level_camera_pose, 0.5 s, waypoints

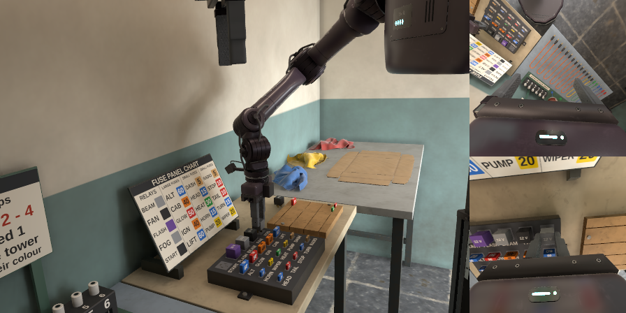R 44 425 969, 0 100 0, 47 0 88, 27. L -5 -17 536, 0 100 0, 16 0 -99, 110. Base. Camera 498, -1 24 97, 100 5 0
R511606492500600500547500588027 L499496384500600500516500401110 B500500500

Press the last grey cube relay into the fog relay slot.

R512612492500600500547500588000
